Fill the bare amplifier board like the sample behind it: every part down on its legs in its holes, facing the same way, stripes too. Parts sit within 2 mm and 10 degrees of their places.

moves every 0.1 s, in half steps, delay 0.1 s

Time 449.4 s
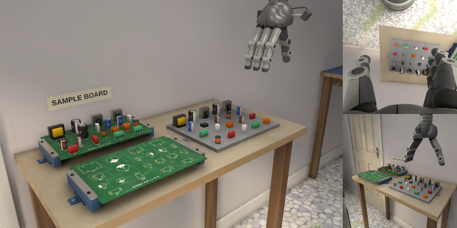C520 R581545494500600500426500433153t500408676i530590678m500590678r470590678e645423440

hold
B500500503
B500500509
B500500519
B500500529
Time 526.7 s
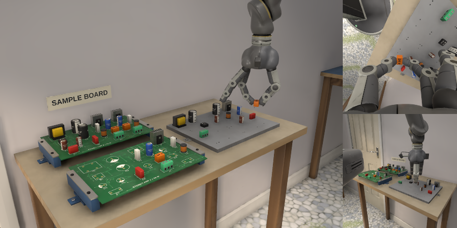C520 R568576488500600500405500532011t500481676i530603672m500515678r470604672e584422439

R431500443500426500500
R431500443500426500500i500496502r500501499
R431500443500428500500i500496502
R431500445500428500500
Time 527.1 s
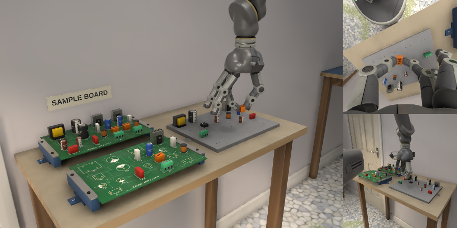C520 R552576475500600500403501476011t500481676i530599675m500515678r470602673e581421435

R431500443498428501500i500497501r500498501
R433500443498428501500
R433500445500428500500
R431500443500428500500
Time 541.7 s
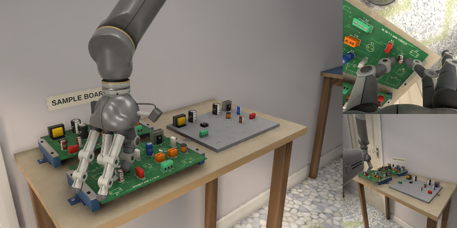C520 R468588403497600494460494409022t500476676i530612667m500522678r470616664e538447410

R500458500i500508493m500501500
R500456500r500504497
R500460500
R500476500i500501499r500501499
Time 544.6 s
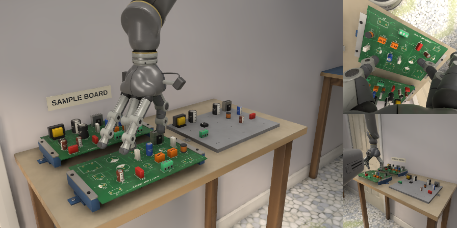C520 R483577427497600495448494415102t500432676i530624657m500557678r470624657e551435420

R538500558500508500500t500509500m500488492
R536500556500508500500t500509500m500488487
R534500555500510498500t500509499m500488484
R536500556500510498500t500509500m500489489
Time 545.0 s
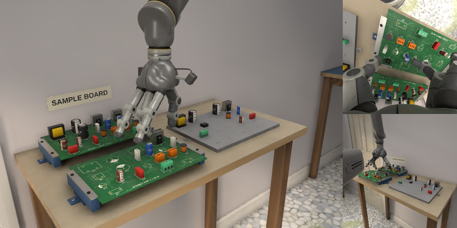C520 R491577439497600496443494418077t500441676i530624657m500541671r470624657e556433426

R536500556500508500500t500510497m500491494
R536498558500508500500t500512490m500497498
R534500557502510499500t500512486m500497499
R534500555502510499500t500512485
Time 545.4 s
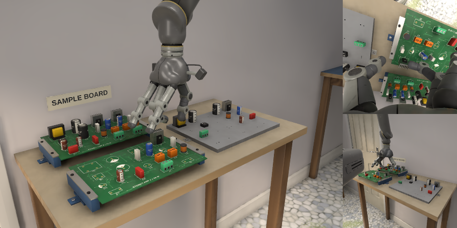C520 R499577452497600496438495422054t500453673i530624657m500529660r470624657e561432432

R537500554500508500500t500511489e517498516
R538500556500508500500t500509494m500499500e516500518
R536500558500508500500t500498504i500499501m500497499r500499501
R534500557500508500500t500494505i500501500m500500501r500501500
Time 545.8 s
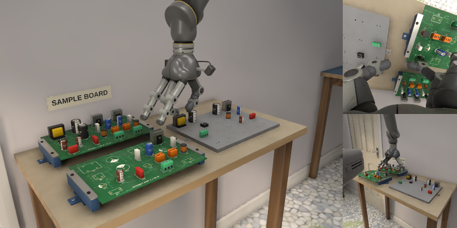C520 R508577465497600496432495427038t500467657i530624657m500528660r470624657e564432436

R534500555500510498500t500499500
R536500556502510499500m500501501
R536502556502508500500
R534508555500508500500
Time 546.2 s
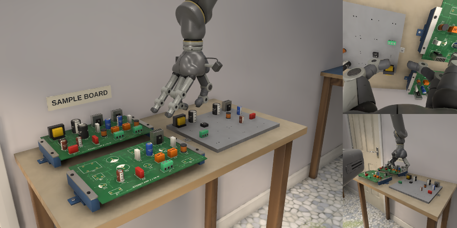C520 R515577477497600497427496432039t500465659i530625656m500528660r470625657e568432441

R534524555500510498500t500503500
R534550555500510498500t500503500
R531568550500508500500
R527574541502506500500
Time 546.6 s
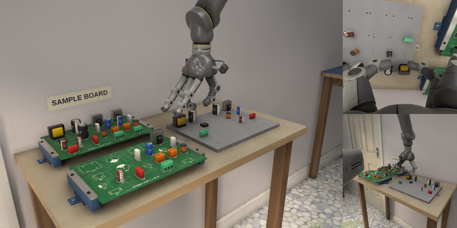C520 R523583490498600497423496437037t500468658i530625656m500528660r470624658e570437449

R518560527
R508538510
R501516502
hold
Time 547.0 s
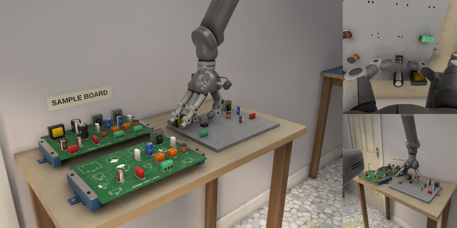C520 R527596496498600498421497439036t500469658i530625657m500528660r470624658e569446457

R500500500
hold
hold
R500516500
R500528498
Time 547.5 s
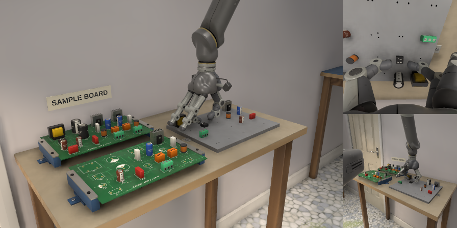C520 R527597496497600498421497439036t500469658i530625657m500528660r470624658e568447457

R500526500
R500512500
R500504500
hold
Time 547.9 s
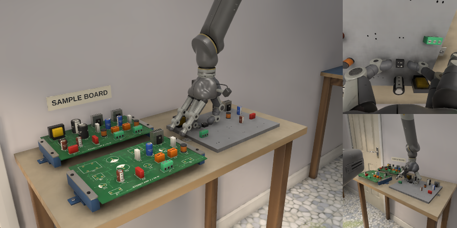C520 R527601496498600498421497439035t500470657i530625657m500528660r470624658e567450459

hold
Rt500503501m500495500r500501499
hold
Rt500504501m500495500
Rm500495499
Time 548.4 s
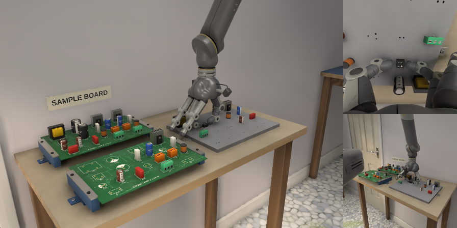C520 R528601497498600498421497439029t500472658i530625657m500524660r470623658e567450458

Rt500503500m500495500
Rt500503500m500495500
Rt500503500m500495500
Rt500504501m500501500
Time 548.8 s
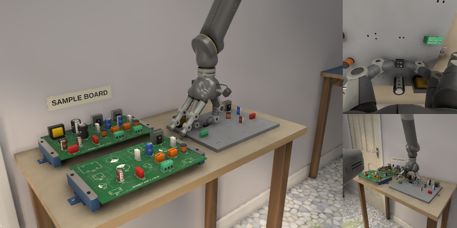C520 R527602496498600498421497439022t500475657i530625657m500519660r470623658e567450458

Rm500501500
Rt500504501
Rt500504500
R499504498t500499500m500498499
Rt500500499i500497503m500495498r500499501
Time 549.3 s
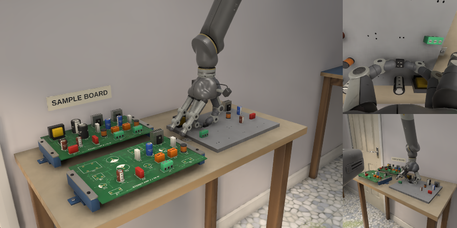C520 R528601497498600498421497439019t500479658i530625657m500520661r470623658e567450458

Rt500500499i500493506m500494497r500495504
Ri500493506m500495498r500493506
Rt500502500i500492506r500493506
Ri500492506r500493505
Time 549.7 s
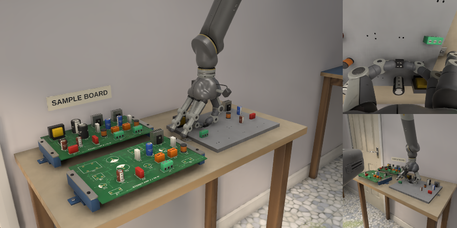C520 R527602496498600498421497439017t500478657i530619662m500518659r470618663e567450459

Ri500492506r500496503
Ri500492505r500497502
R500500498i500494504r500496503
R499490498
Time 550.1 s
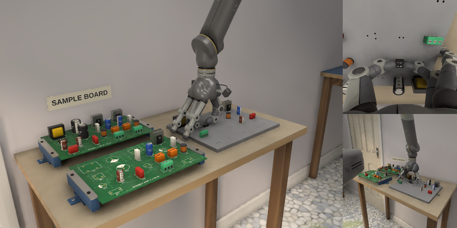C520 R527602496498600498421497439017t500478657i530609669m500518660r470613667e567450459

R495472495i500495503
R483442477t500503499i500496502m500496499r500499500
R465418455
R442414431i500498501
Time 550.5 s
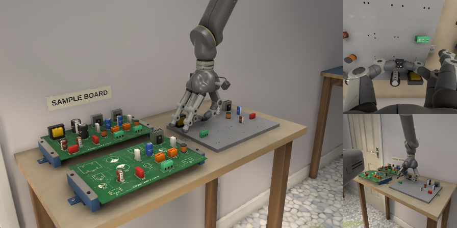C520 R525593493497600498421497439017t500478658i530604672m500518660r470609670e568445455

R426426411r500497502
R420458403r500495503
R420486403
R420498403
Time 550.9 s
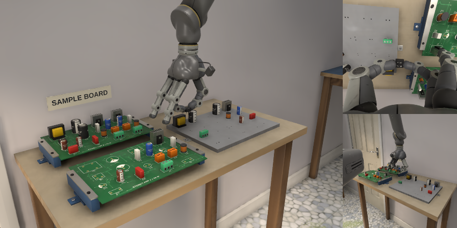C520 R509580473497600499421497439017t500478658i530603672m500518660r470606671e564435440

R420500401
R420500401r500498501
R418500403e456512444
R420500403e456516442
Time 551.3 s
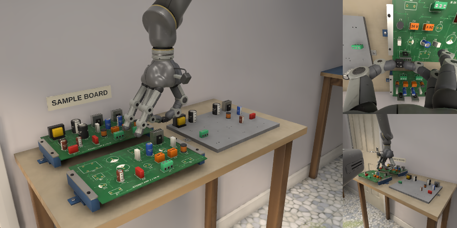C520 R490579451498600498421497439017t500478658i530603672m500518660r470604672e554436429

R420500401498500501500
R420500403
R420504403
R420516403
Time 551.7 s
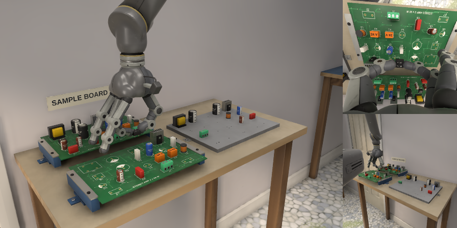C520 R472580429498600497421497439017t500478658i530603672m500518660r470603672e544441417

R423532406
R436550421
R452560442
R473548467
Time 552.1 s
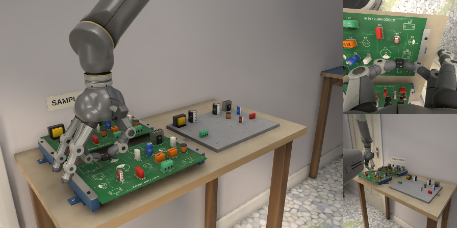C520 R457588410498600498421497439017t500478658i530603672m500518660r470603672e534452406

R490526489
R500508500
R501502502
hold
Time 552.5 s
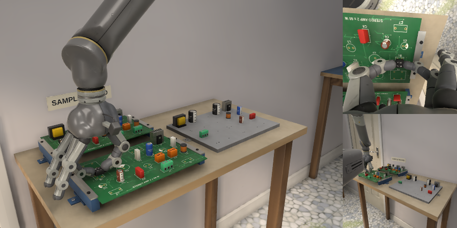C520 R455593407497600497421496439017t500478658i530603672m500518660r470603672e530459404

hold
hold
R500500500502498499500
hold
R500502500
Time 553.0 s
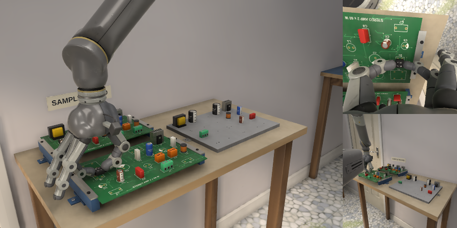C520 R454593408498600498421497438017t500478658i530603672m500518660r470603672e530459403

R500502502
R500504502
R500508500
R500510498
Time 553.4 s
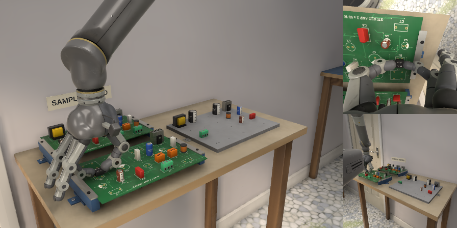C520 R454594408498600498421497438017t500478658i530603672m500518660r470603672e530459403

R500508500
R500504500
hold
hold
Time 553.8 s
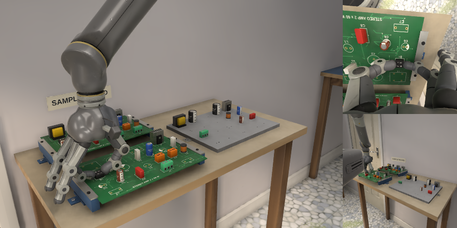C520 R454596407498600498421497438017t500478657i530603672m500518660r470603672e529460403

R500504500t500501499m500498499
Rt500500501m500499500
Rt500498500m500501500
Rt500497500m500503500
Rt500495500m500504500
Rt500495501m500504500
